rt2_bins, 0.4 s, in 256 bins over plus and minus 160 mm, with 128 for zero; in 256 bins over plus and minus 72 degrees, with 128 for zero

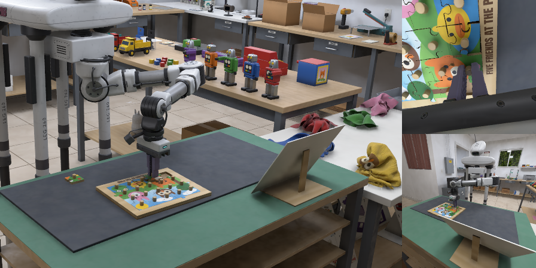R 632 -97 42, 1 2 -100, -99 10 -1, 10. Base. Camera 1732 -1288 750, -57 75 -33, 78 62 5

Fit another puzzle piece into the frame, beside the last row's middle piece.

0 126 128 129 128 128 128 255 128 128 128
